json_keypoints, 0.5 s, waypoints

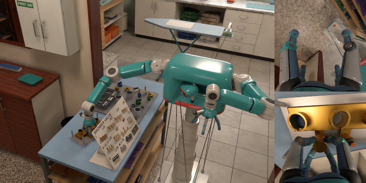R 406 -623 57, 1 0 -100, -48 88 -1, 30, tips 0 -22 123, 21 0 123, 0 22 122, -22 0 123. L 396 140 391, 0 0 -100, 0 -100 0, 126, tips 0 73 123, 73 0 123, 0 -73 123, -73 0 123. Base. Camera 1588 227 1348, -77 -32 -55, -40 92 2
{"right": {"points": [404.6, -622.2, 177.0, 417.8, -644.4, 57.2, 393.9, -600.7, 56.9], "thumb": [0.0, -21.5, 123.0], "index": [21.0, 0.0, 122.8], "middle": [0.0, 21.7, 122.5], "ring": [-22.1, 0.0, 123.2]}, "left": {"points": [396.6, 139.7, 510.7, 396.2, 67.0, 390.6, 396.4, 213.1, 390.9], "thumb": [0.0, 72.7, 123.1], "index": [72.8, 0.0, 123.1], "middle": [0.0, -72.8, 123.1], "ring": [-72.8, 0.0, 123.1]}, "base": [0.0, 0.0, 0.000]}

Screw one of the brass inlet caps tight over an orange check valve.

{"right": {"points": [405.2, -622.3, 177.6, 396.5, -636.9, 57.5, 416.5, -608.1, 57.7], "thumb": [0.0, -8.2, 117.2], "index": [3.1, 0.0, 114.7], "middle": [0.0, 4.8, 115.2], "ring": [-2.5, 0.0, 113.8]}, "left": {"points": [396.5, 139.8, 510.9, 396.0, 67.0, 390.8, 396.2, 213.1, 391.1]}, "base": [0.1, 0.0, 0.000]}
